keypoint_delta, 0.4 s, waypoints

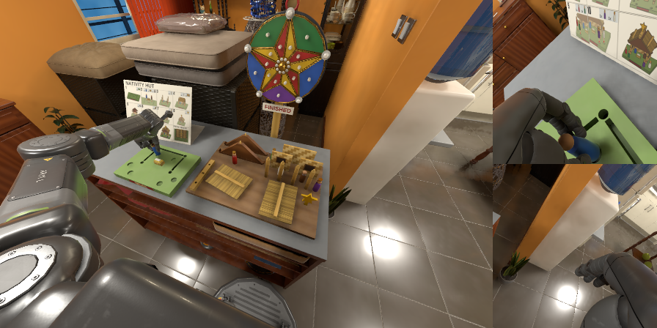R 504 146 145, 0 100 0, 50 0 87, 96, tips 15 -12 123, 21 106 124, 4 106 125, -13 107 122, -28 104 102. L -452 538 609, 0 100 1, 89 1 -46, 16, tips 15 -30 124, 23 -61 125, 6 -61 125, -10 -43 56, -22 -42 51. Base. Head 20 46. Camera 608, 0 73 68, 100 0 0

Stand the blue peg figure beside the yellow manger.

R501500500500501500500501500 L500504501488500505514500492t500486496i499505499m500509496r500500500l500500500 B500500500 E500500
